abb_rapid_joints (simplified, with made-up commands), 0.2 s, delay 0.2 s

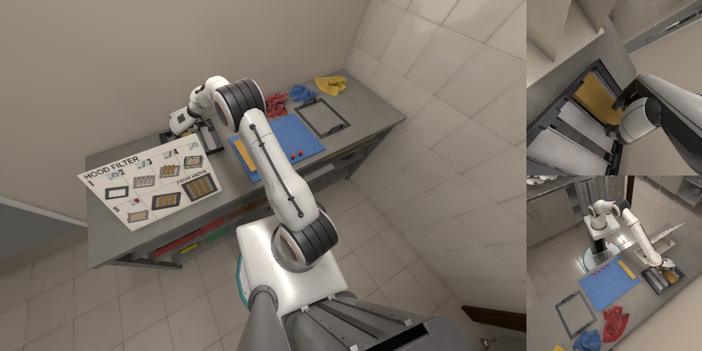R joints -15 52 73 -111 -49 64, 761 323 916, 38 6 -92, -13 99 1, 20, tips 20 40 177, 22 100 178, 9 64 89, -14 61 79, -31 59 72. Torso joints 591. Base. Camera 6 137 1640, 47 -15 -87, -31 -95 0
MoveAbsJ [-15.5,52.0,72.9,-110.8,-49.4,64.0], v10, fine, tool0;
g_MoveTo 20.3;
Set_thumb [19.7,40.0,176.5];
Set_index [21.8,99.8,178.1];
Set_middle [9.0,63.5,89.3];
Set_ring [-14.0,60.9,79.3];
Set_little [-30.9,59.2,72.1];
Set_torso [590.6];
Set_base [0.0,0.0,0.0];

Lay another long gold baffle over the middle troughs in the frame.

MoveAbsJ [-15.5,52.0,73.0,-110.5,-49.2,63.4], v10, fine, tool0;
g_MoveTo 4.8;
Set_thumb [20.9,54.1,173.3];
Set_index [23.4,85.8,175.4];
Set_middle [9.0,62.7,89.2];
Set_ring [-14.2,61.3,78.7];
Set_little [-30.3,59.2,72.3];
